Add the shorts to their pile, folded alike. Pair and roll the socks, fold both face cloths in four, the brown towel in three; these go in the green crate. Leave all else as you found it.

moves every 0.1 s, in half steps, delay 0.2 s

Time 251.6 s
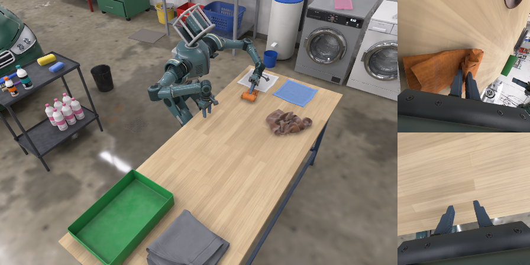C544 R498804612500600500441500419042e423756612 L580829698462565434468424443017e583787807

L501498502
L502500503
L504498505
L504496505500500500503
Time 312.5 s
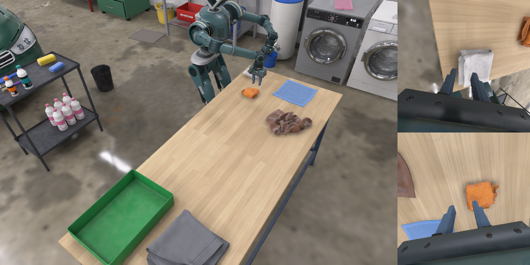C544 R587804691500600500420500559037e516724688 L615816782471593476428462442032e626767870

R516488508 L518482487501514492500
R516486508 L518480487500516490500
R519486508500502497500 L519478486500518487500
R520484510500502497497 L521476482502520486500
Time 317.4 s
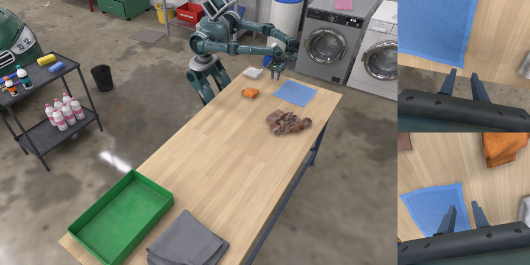C544 R625809710506600497423507563034e546743710 L656809743505600496423507563032e626762815

R500540500e500540500 L500540500e500540500
R500538500e500538500 L500538500e500538500
R500538500e500538500 L500538500e500538500
R500536500e500538500 L500536500e499536498
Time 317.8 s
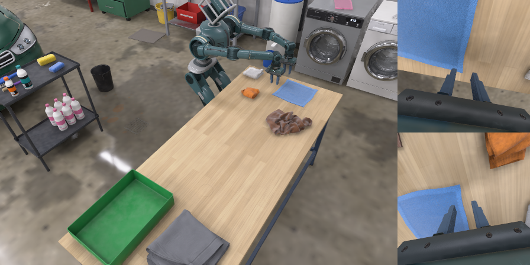C544 R625818710506600497423507563034e546751710 L656818743505600496423507563032e626771815

R500528500e501532502 L500528500e499532498
R500516500e500522503 L500516500e499522498
R500504500e498508501
Re500500500
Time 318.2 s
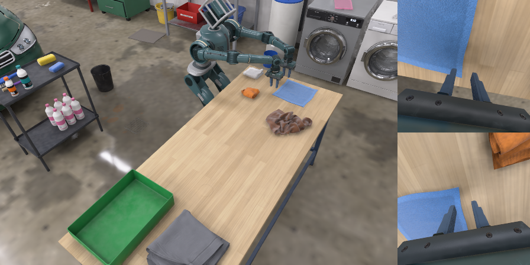C544 R625825710506600497423507563034e546759710 L656824743505600496423507563032e626779815

hold
hold
hold
R505508496498502501500 L503506498
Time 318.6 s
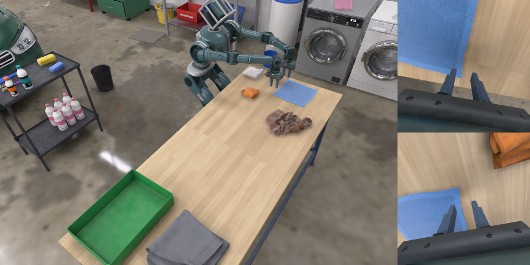C544 R625825710506600497423507563034e546760710 L656824743505600496423507563032e626779815

R510514490 L508512497
R513520488 L511520494
R513522488 L512522493
R513524490 L510522493
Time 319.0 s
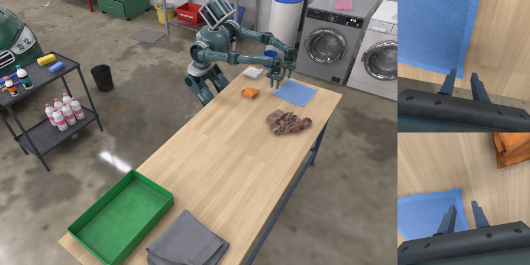C544 R626827708505600496423507564034e548762711 L657826743505600496423507563032e626780815

R511526492497500500500 L508522494
R508524494 L505522496
R504522495 L503522498
R503518498 L502518499
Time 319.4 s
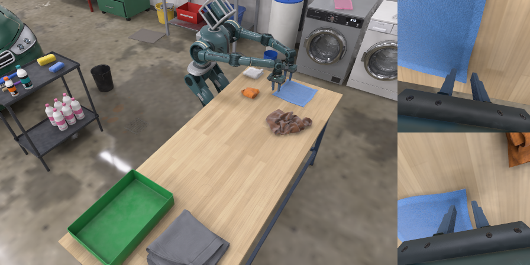C544 R628832707505600495423507564034e551766714 L659831742505600496423507563032e624782812

R502514499 L502514499
L502508499
hold
hold
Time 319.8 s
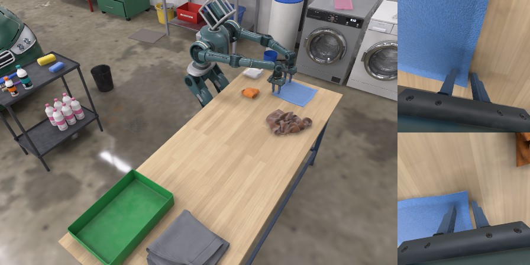C544 R629836706505600495423507563034e552769715 L659834741505600496423507563032e624783811

R502500499
R502502499 L500502500
R500506500 L500506500
R500506500 L500508500
R500506500 L500506500
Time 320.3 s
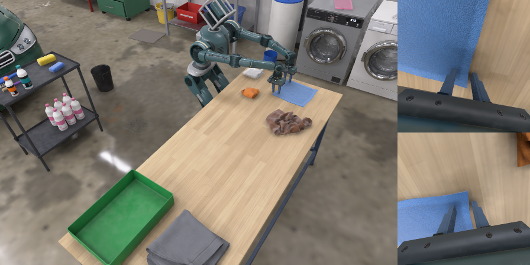C544 R629836706505600495423507564034e552769715 L659835741505600496423507563032e623784811

R500506500 L500508500
R500506500
R500508500
hold
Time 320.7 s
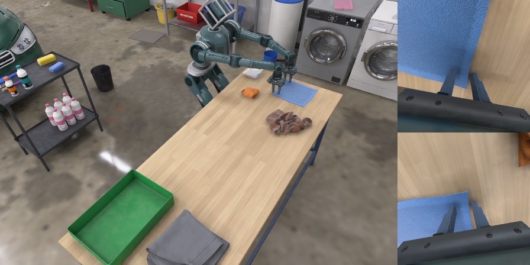C544 R629836706506600495423508563035e552769715 L659835741506600496423507563032e623784811

hold
R502508499501500502494 L502506499501500502496
R503508498 L503508498
R505506496500500500492 L503508498501500502494
R505506496 L503506498
R503506498500500500495 L503508498503500500495
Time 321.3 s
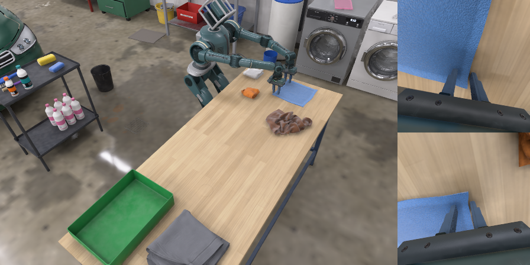C544 R629837706505600495423507564028e552770716 L659835741506600496423507563028e623784810

R505506496 L505508496
R503508498501500502495 L503506498500500500494
R505508496 L505508496
R503508498501500502494 L502508499501500502494
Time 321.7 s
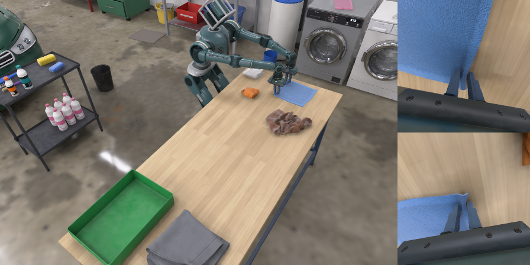C544 R630836705506600495423508564017e553771717 L660835740506600496423507563017e622783808

L502506499
R498508501
hold
L500508500
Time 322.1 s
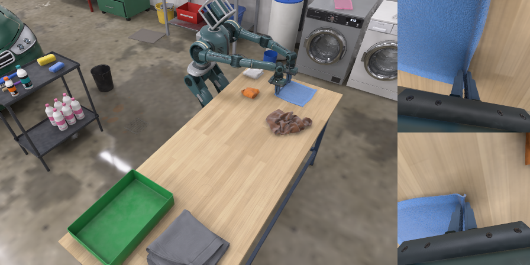C544 R631836704506600495423507564006e554772718 L661835740506600496423507563005e621783808

L500508500501500502490
R500506500
hold
R498508501500500500490
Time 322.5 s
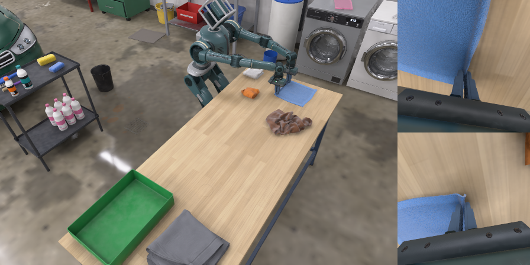C544 R631836704506600495423507564006e554772718 L661835740506600496423507563004e621783807

L498506501
hold
R500508500 L498508501
hold
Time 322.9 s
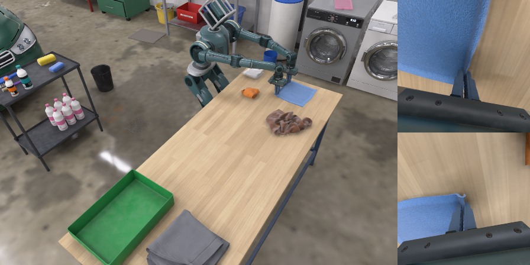C544 R631836705506600495423508564005e554771717 L661835740506600496423507563004e621783807

hold
R498506501 L500506500
R498504501 L498504501
R498502501 L498502501
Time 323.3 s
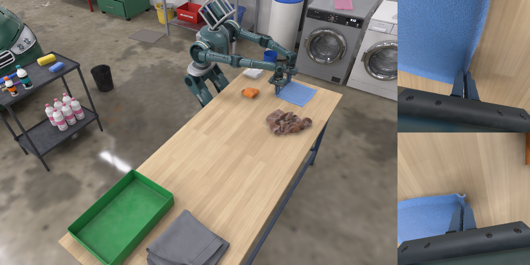C544 R631836704506600495423508564005e554771718 L661835740506600496423507563004e621783808

R498498501 L498498501500500500500
R497494502 L497494502
R497490502 L497492502
R494488502 L497488502
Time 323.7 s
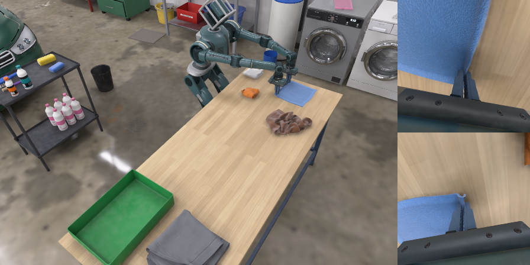C544 R631836705506600495423508564005e553771717 L661835740506600496423507563004e622783808

R494486502 L495486504
R495484504 L494484505499500498500
R495482504 L495482506
R492480506500498500500 L494480505
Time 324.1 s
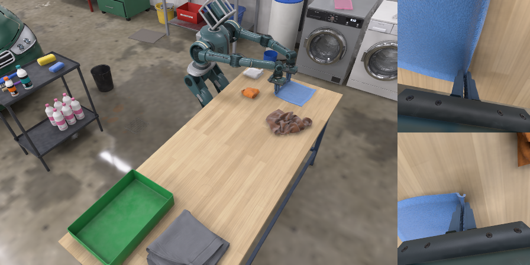C544 R630834705506600495423507564004e552769716 L660832740506600496423507563004e623782809

R490478507 L492478506
R489474508 L489476508
R487472510 L486472511
R484468512 L482468513499500498500
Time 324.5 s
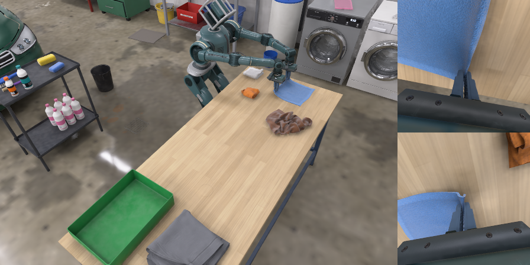C544 R628829706506600495423508563004e550765713 L658828741506600495423508563004e624781812

R479466516500498500500 L479466516
R478462517 L477462520
R473460518 L474460519
R473460520500500500500 L473460520
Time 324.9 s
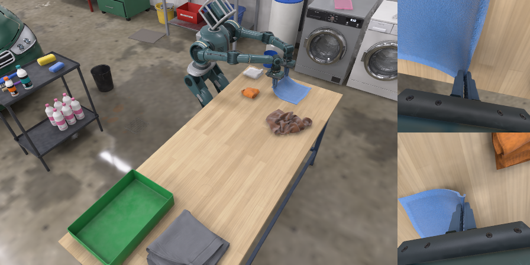C544 R625822709506600495423508563004e546759710 L655822744507600495423509563004e627780817

R473458520 L471458522500498500500
R473456520 L471456522
R473456520500498500500 L471456522e507478522
R473458520 L473458520500500500500e507470522
